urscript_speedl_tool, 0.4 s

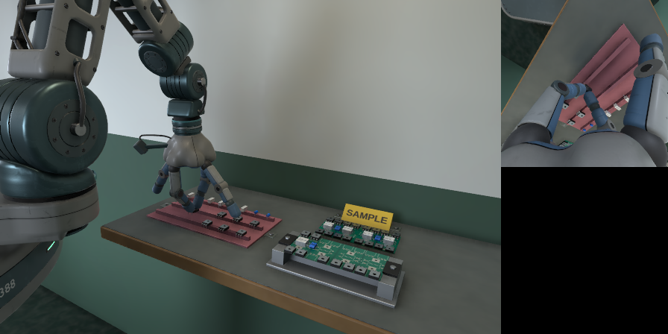R -119 284 713, 4 100 6, 56 -7 82, 2, tips 0 -10 158, 115 0 145, 0 11 158, -115 0 145. Base. Camera 341, 1 27 96, 100 -3 0

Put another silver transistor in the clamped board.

speedl(in_tool([-0.139, 0.000, -0.056, 0.00, -0.09, 1.36]), a=5)
rq_move(255)
set_thumb([0.000, 0.000, 0.000])
set_index([0.000, 0.000, 0.000])
set_middle([0.000, 0.000, 0.000])
set_ring([0.000, 0.000, 0.000])
set_base([0.000, 0.000, 0.000])
